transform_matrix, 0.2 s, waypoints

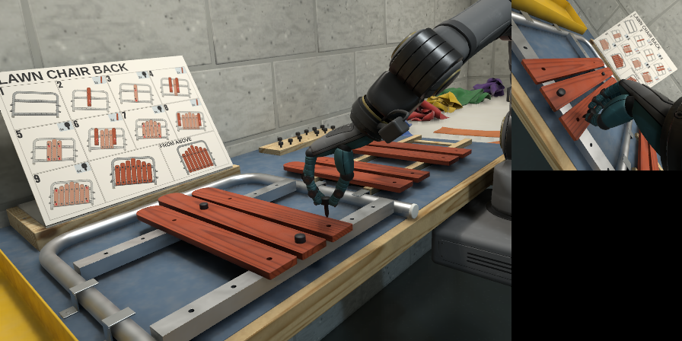R 184 489 83, 11 2 -99, 96 27 11, 8, tips 13 30 104, 20 50 105, 6 51 105. Base. Camera -168 924 289, 73 -63 -27, -67 -73 -10
matrix: -0.275 0.955 0.110 0.184 0.962 0.273 0.025 0.489 -0.006 0.113 -0.994 0.083; gripper: 0.008; thumb: 0.013 0.030 0.104; index: 0.020 0.050 0.105; middle: 0.006 0.051 0.105
base: 0.000 0.000 0.000

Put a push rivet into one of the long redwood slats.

matrix: -0.275 0.956 0.100 0.184 0.962 0.273 0.029 0.490 0.000 0.104 -0.995 0.078; gripper: 0.000; thumb: 0.014 0.038 0.101; index: 0.019 0.047 0.104; middle: 0.005 0.046 0.102
